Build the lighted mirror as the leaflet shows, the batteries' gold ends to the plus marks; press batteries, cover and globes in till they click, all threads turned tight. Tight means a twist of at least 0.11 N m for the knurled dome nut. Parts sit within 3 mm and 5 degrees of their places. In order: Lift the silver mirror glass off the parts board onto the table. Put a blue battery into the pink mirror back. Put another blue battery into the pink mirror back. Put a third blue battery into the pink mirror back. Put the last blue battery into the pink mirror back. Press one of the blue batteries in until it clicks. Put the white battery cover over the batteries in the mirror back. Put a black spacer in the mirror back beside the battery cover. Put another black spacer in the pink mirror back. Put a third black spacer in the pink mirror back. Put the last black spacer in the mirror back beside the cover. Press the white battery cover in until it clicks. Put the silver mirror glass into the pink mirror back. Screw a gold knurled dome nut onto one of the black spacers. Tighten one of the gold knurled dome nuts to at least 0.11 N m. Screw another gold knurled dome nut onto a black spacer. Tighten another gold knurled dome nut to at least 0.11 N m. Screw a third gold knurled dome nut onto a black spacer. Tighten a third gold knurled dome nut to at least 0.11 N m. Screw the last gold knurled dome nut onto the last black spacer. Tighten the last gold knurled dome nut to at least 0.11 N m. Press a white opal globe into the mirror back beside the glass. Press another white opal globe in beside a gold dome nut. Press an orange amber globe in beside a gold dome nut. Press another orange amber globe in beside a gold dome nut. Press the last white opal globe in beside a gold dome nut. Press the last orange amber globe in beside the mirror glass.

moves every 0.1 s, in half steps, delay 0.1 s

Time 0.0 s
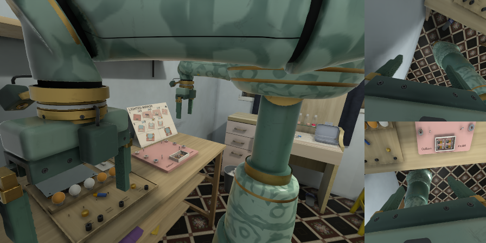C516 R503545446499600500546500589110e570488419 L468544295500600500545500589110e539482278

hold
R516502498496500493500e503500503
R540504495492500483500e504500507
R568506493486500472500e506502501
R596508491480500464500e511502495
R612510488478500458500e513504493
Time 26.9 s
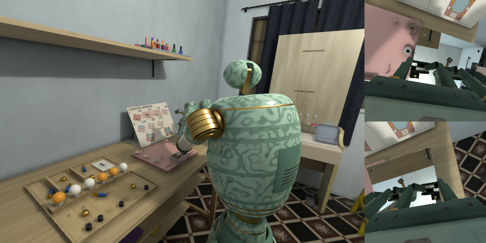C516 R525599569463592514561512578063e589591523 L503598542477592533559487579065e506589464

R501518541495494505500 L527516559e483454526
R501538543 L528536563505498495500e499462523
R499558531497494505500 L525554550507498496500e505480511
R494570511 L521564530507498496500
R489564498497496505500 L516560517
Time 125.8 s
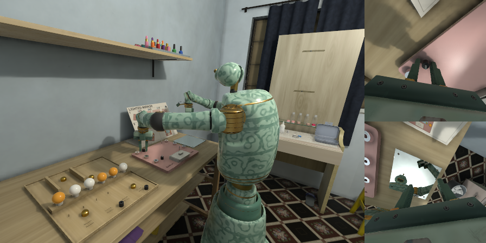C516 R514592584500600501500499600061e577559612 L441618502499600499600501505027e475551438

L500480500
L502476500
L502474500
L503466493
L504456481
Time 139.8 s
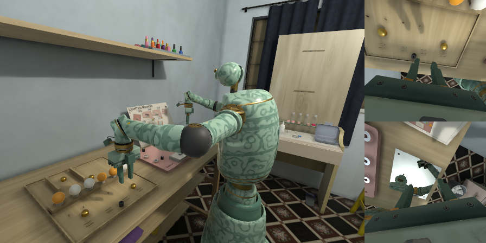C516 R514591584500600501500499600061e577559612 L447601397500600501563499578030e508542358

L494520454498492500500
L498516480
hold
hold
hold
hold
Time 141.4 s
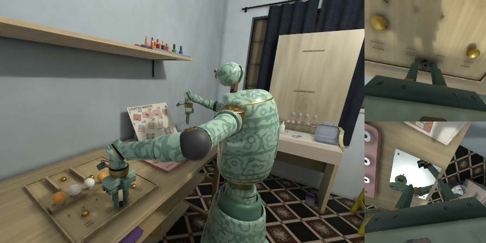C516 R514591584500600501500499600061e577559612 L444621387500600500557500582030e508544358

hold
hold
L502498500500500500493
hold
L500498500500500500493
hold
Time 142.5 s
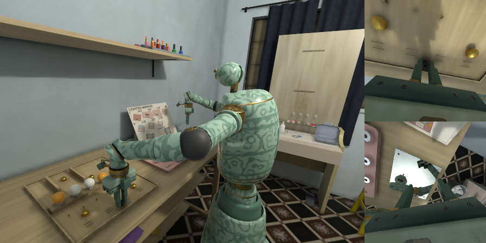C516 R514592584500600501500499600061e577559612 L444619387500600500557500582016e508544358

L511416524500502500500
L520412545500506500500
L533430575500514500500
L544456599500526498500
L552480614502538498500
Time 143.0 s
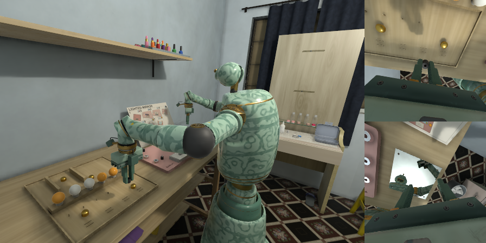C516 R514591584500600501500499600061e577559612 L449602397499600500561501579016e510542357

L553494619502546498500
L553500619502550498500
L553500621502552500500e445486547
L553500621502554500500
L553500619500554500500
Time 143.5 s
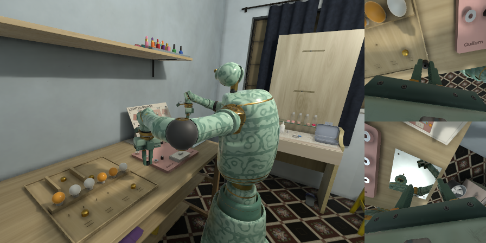C516 R514591584500600501500499600061e577559612 L463599430499600500589501545016e499540365

L555502621502554498500
L553500619502554500500
L555498619502554500500
L555500619502554500500
L553500619502554500500
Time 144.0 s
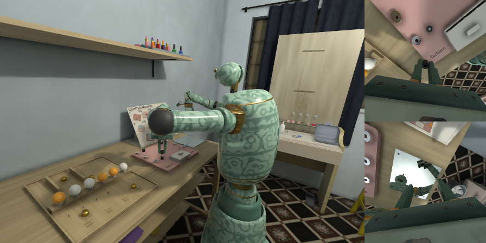C516 R514591584500600501500499600061e577559612 L476600458499600499600501502016e483538387

L553500619502552500500
L553500619502552500500
L553500619502552500500
L553500621502554500500
L552502614502548500500
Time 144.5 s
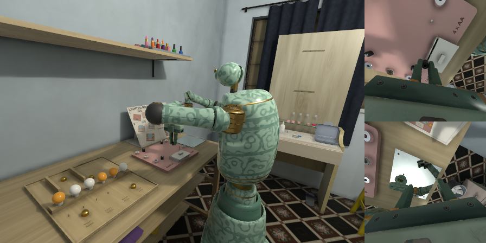C516 R514591584500600501500499600061e577559612 L490600493500600499587500451016e473538420

L548508606502542500500
L536520578502532500500
L519536539502522500500
L505536511
L500520500502504500500
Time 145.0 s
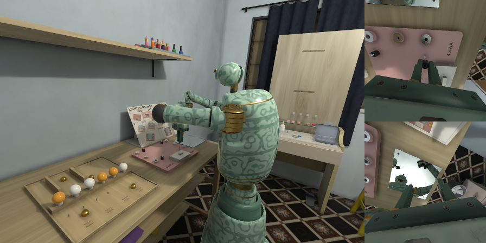C516 R514592584500600501500499600061e577559612 L499605512500600499569500427016e476543444

hold
L502500500
hold
hold
L502506500500500502500
L502512498499500504500
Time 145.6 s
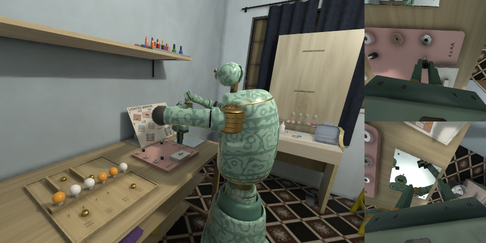C516 R514592584500600501500499600061e577559612 L499607513500600500568500427016e476545444

L502514498
L502512500
L502514500
L500514500
L500514500
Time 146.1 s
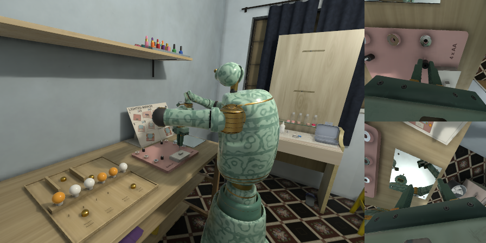C516 R514592584500600501500499600061e577559612 L499610512498600499568501427016e476547445

L500516500
L500516500
L498510500
L500504498
L502502498
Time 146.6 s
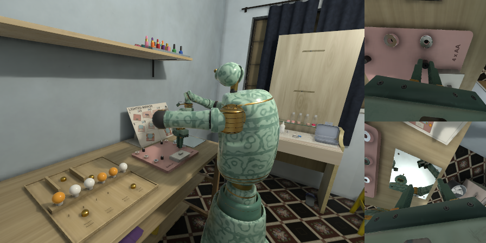C516 R514591584500600501500499600061e577559612 L499614512498600499568501427016e476550445

L503502497
L505504497
L504502501
L503502503
hold
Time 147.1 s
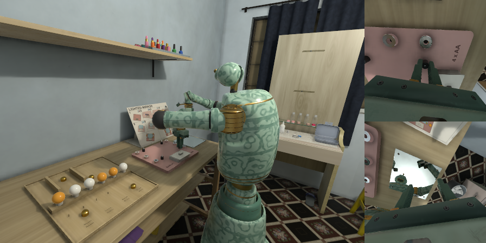C516 R514592584500600501500499600061e577559612 L499615512498600499568501427016e477551445

L500502502
hold
L502502500
L502506500
L502510500
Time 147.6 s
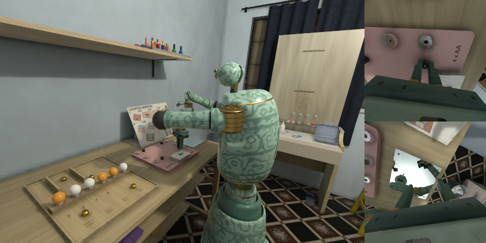C516 R514591584500600501500499600061e577559612 L499616512498600499568501427016e477551445

L500512500
L500512500
L502508500
hold
L502502500
hold
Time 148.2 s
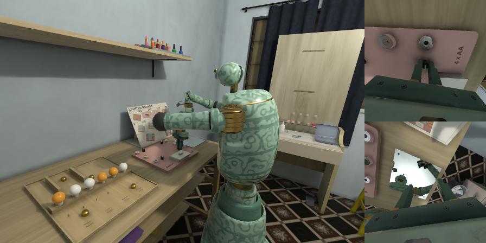C516 R514591584500600501500499600061e577559612 L499618512498600499568501427016e477553445

L502500500
L502486500
R501498496 L502470500
R499500478 L500460500
R494502454500496500496 L500460500
R490506426500488500500 L500456500500496500500
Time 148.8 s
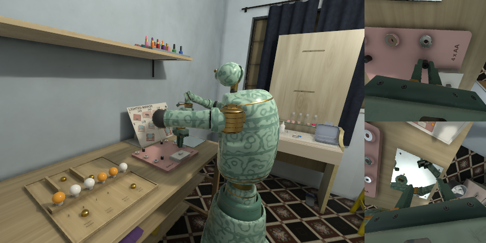C516 R514592581500600501500499600061e576559612 L499612512498600499568501427016e476549445

R487508405500482500492 L499448494500492500500
R485508387500474500500 L484448465500476500500
R485508376500466500493 L466454432500458498500e486462427
R484510370500462500500 L452466404500440498500
R485510374500462500493 L447478389500428498500
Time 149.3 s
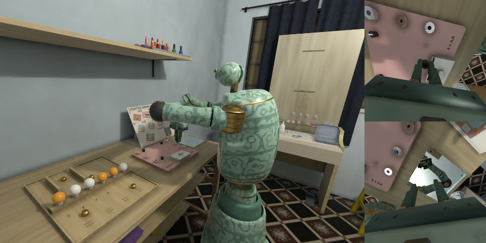C516 R511594556500600501481499598042e558561605 L496601505498600500580501440016e474539437

R485510376498464500500 L445486381500424498500
R485510374498464500493 L443486380498422498500
R484508372498462500500 L440486378498422500500
R483508377498462500500e425516404 L443486380498424500500
R485510374498462500500e434520394 L443486380498422500500
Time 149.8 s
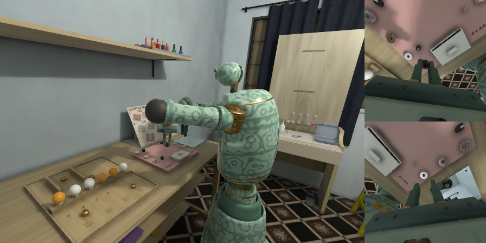C516 R506597520500600501446499584028e535562586 L479596472499600500599501510016e477532403

R485510374500464502500e443512392 L441488380500422498500
R485508385500466502500e455502399 L444488387500426500500
R487508394498468500500 L450488396498430500500
R490508416498476500500 L461490416498448500500
R491504443498486500500 L471494441498466500500
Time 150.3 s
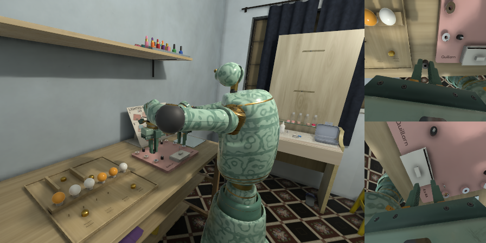C516 R502600492500600501424499565028e520564558 L466593445500600501575499566016e490532376

R495502470 L485498469498484500500
hold
L500498500
hold
hold
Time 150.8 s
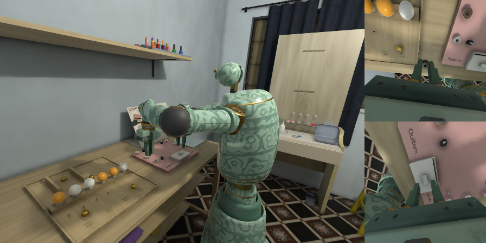C516 R501601484500600501420499560028e519565550 L462592437500600500564500577016e494533371

R503516505500498500500
R508534508e515538505
R508544507
R504546501
R500540500
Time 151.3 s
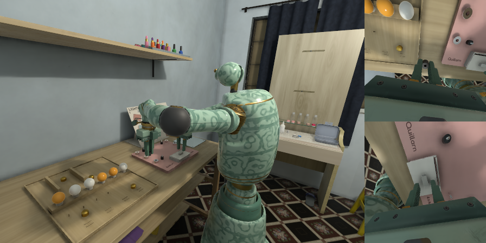C516 R502606485500600501419500559028e521571551 L462592437500600500564500577016e494532372

R500528500
R502514502
hold
hold
R500498500
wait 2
R500498500500500500472
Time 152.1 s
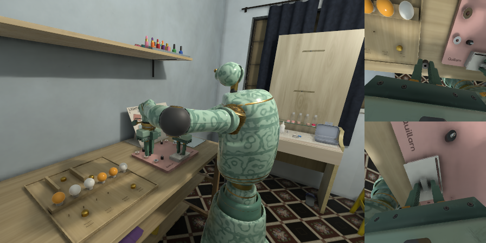C516 R502613485500600501419499559028e524576551 L462592437500600500564500577016e494532372

hold
hold
R502500500
R500498500
R497494503
R495492503
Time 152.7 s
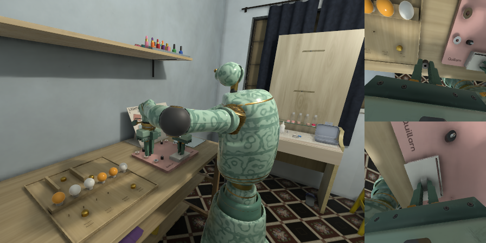C516 R502613485500600501419500559013e524576551 L462592437500600500564500577016e494532372

R490494508
R490498508
R492500508
hold
hold
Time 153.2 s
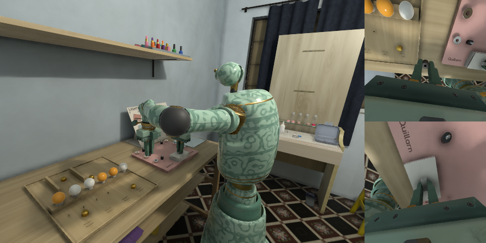C516 R500612486500600501419500559013e523575551 L462592437500600500564500577016e494532372

hold
hold
R500508500e505516497
R502516500
R502518500
R502524500500500500500
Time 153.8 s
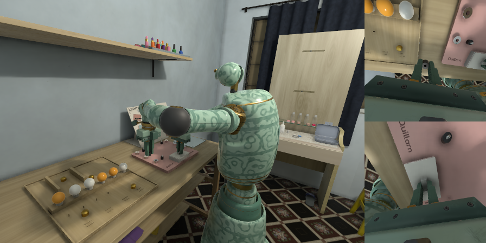C516 R500613486499600501419499559013e524577551 L462592437500600500564500577016e494533372

R500528500
R500530500
hold
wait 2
R502524500
R502516500
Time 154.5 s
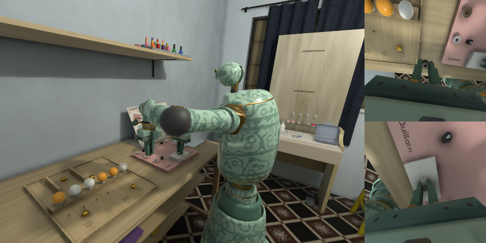C516 R500613486499600501419499559013e524577551 L463592437500600500564500577016e494533372

R502508500
R502502500
R502498500
R502496500
hold
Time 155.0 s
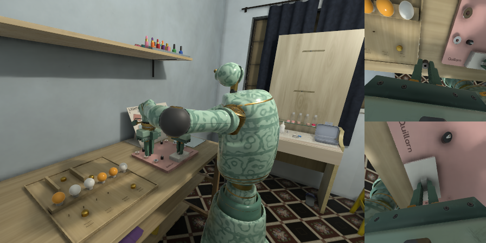C516 R500613486499600501419499559013e524577551 L462592437500600500564500577016e494533371

R502494500
hold
hold
R502496500
R502498500500500500512
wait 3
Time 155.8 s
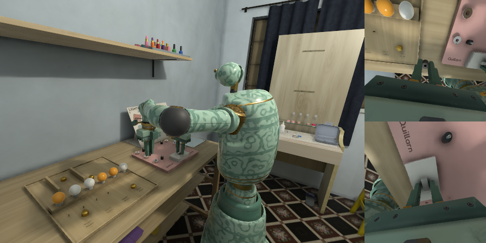C516 R501613486499600501419499559025e524576551 L462592437500600500564500577016e494532371

R500498500
R500486500
R500472500 L503500503
R502458502e488468503 L511500520
R504452507500502500500 L522504542500506500500
R507454539500510500500 L536506570500520500500
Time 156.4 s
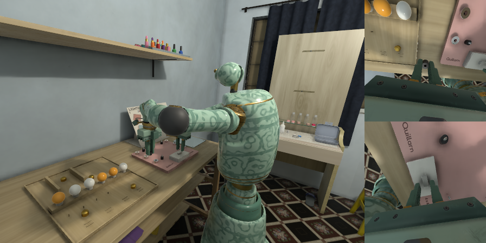C516 R501606486499600501419499559025e522572552 L464592440500600500565500576016e493532372

R511462577500520500500 L545508591500534500500
R516474609498528498500e527474605 L552510607500548500500
R519484625498534498500e546486615 L558510614502556500500
R519488631500536498500e560488616 L561512618502560500500
R519488631502538500500e569484610 L558510616502560500500
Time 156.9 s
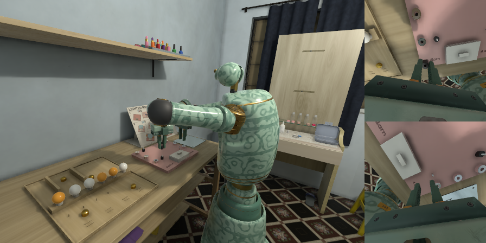C516 R504599507499600500432500574025e526563573 L475595463500600500586500551016e481530391

R521488633502538500500e581484605 L558510616502562500500
R521488633500538498500e589484595 L556510617502562500500
R519490633500538498500e595484586 L556512615502560500500
R519490633500538500500e600486574 L558512614502560500500
R521488631500538500500e600486562 L552518607502560500500
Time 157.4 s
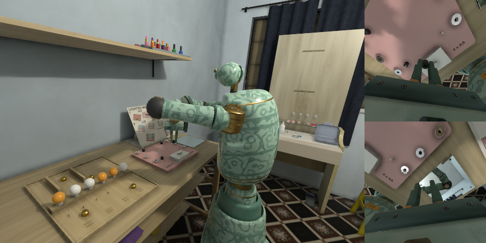C516 R508596541499600499461500592025e548560599 L490598493500600499600500497016e474533424

R521488631502538498500e600482554 L545526592502556502500
R520490627502536498500e591484539 L527538556502542502500
R517490613502530500500 L508542519502526502500
R514492589502522500500 L500530500502512500500
R509494561502514500500
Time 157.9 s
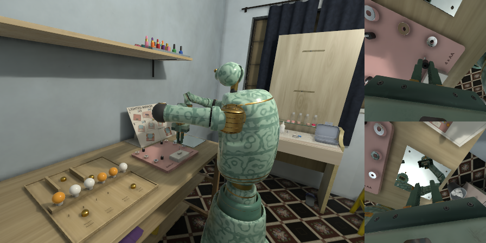C516 R514593577500600499494501600025e573556612 L499607512500600500589500455016e476542444

R505496534500508500500
hold
hold
R502500498
hold
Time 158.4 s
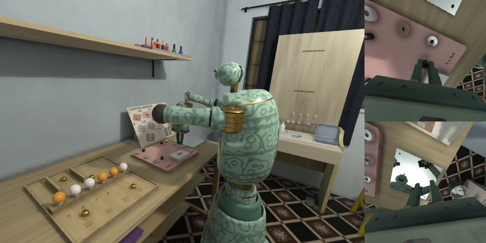C516 R514592583500600499499501600025e578554613 L499607512500600500589500455016e476543444

hold
L500504500
L500510500498502502500
L500512500
L500510500
L500510500
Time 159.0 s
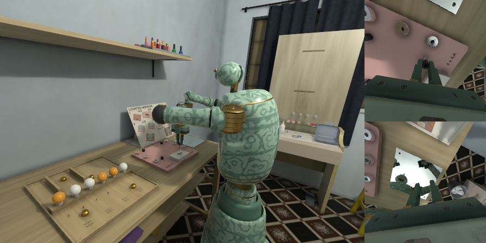C516 R514592583500600499499501600025e578554613 L499609512499600499589501454016e476544445

L502512500
L502514500
L500516500
L498512500
L498508500
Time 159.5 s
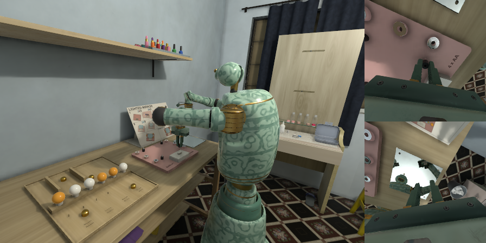C516 R514592583500600499499501600025e578554613 L499613512499600499589501454016e476547445

L498506498
L499504496
L501502496
L503502497
L504502501
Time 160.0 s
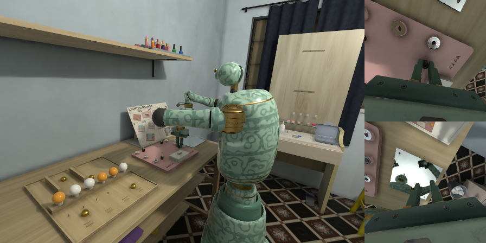C516 R515592583500600499499501600025e578554613 L499614512499600500589501454016e476548444

L503504503
hold
L498502500
hold
L500502498
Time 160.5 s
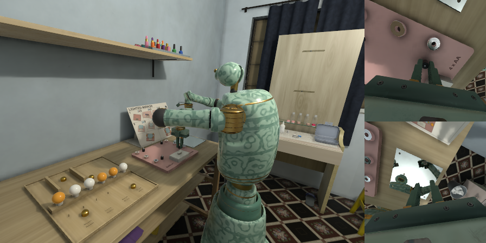C516 R514592583500600499499501600025e578554613 L499615512499600499589501454016e477548445

L502506498
L502512500
L500512500
L500512500
hold
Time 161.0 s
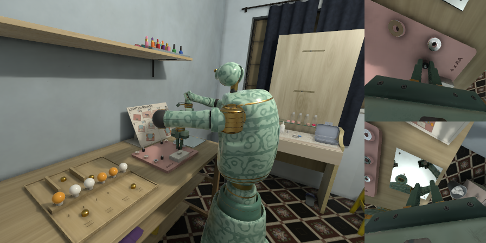C516 R514592583500600499499501600025e578554613 L499617512499600499589501454016e477550445

hold
L502500500
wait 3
R514508499500504500504 L502500500500500500511
R529520500498512500523 L502498500
R545536498492530502500 L500490500
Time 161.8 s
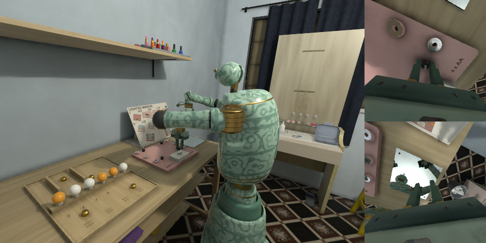C516 R515593583500600499500501600029e579555613 L499618512499600499589501454027e477551445

R555550498486548503514 L500480500
R549564497484558503500 L500476500
R534568497487558505500 L502474500
R518560496489552505500 L501474504
R508542498491540504500 L500472508500498500500
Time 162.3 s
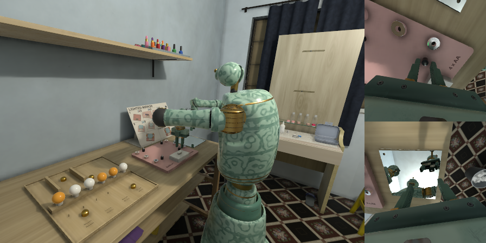C516 R526607583495599490541511591062e596555614 L499614512499600500589501454027e476547445

R502522500493524504500 L501464514500496500500
L505456521500488498512
L509452539499464496500
L511458557498440492515
L514474573498424490500
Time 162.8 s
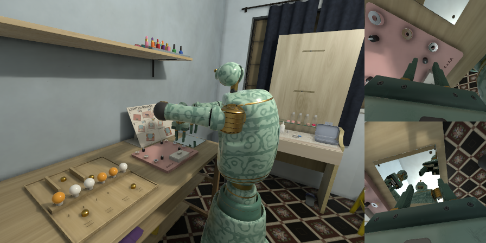C516 R527613582490599487557517580062e600555614 L500604518500600499594499466039e478540450

L516490580500416490511
L515498585502414491500
L515502587504412491500
L515510585504412491500
L513520575507416492500
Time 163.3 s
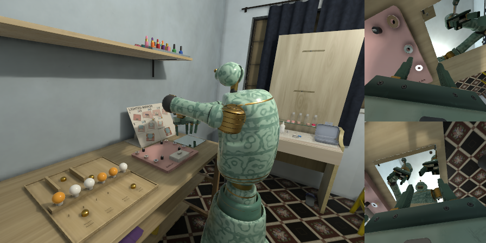C516 R527613582490599487557517580062e600555614 L504601539509600503591491539062e487534467

L507534552507432494500
L503544524505452497500
L500542508504476499500
L500532502
L502518500
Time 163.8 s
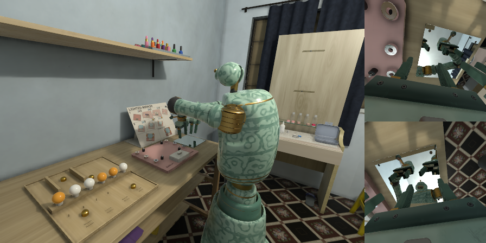C516 R527613582490599487557517581062e600555614 L505609551509599512558484580062e492538474

hold
L500500498500500500500
L500498498
hold
hold
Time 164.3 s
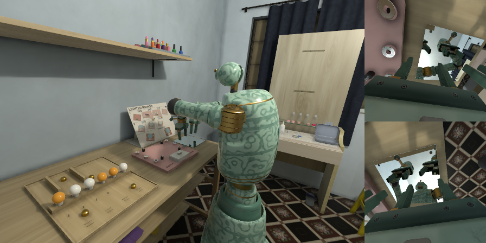C516 R527613582490599487557517580062e600555614 L505612551509599513558484580062e492540474

hold
R511512502502502500500 L507514505
R517528504 L513530512500498502500
R520536506 L515538513
R515534505 L515538511
R509528502 L508534507
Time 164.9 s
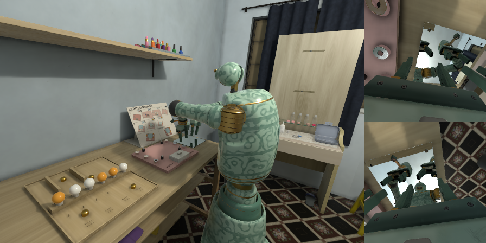C516 R530618583490599487558516580062e603555614 L507617553509599513558485580062e494543476

R503524497 L505528503
R499518494 L503518503
R497510495 L505512505
R494508493 L506508507
R492508490 L508508510
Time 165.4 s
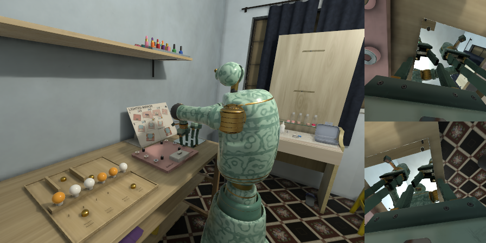C516 R531623583490599488558515580062e603556614 L508623554508599513558485580062e496547478

R489506486498500500500 L511508514
R488506484 L512508516
R489506488
hold
L509506512
